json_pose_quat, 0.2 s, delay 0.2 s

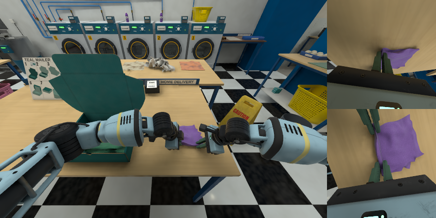R 474 -177 18, 25 38 -89, 97 -9 23, 10. L 485 -79 21, 19 -40 -90, 97 -8 24, 5. Base. Head 0 42. Camera 191 0 513, 74 0 -67, 0 -100 0
{"right": {"position": [0.474, -0.177, 0.018], "rotation": [0.053, -0.702, -0.672, -0.229], "gripper": 0.010}, "left": {"position": [0.485, -0.079, 0.021], "rotation": [0.219, 0.734, 0.640, -0.062], "gripper": 0.005}, "base": [0.000, 0.000, 0.000], "head": [-0.001, 0.734]}

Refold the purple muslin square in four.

{"right": {"position": [0.475, -0.178, 0.026], "gripper": 0.001}, "left": {"position": [0.486, -0.078, 0.026], "rotation": [0.213, 0.734, 0.642, -0.062], "gripper": 0.000}}
